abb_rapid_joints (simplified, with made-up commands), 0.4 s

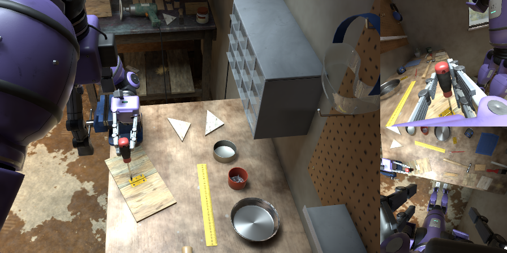R joints 129 47 -65 80 -56 115 -107, 413 5 623, 0 0 -100, 0 -100 0, 128. L joints 74 81 -119 75 -164 -88 40, 409 325 187, -5 -98 -18, -100 4 2, 31. Torso joints 551. Camera 526 -418 1042, 8 68 -73, 99 -11 0
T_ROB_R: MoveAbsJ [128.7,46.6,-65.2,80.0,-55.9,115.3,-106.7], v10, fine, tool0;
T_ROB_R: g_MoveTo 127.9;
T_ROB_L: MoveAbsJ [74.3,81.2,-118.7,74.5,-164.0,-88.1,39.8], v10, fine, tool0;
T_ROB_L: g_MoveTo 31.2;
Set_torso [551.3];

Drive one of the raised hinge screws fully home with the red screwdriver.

T_ROB_R: MoveAbsJ [129.2,46.5,-65.1,80.0,-55.7,115.4,-106.3], v20, fine, tool0;
T_ROB_L: MoveAbsJ [82.5,67.3,-134.4,59.4,-164.1,-104.5,32.3], v200, fine, tool0;
T_ROB_L: g_MoveTo 0.4;
Set_torso [550.1];
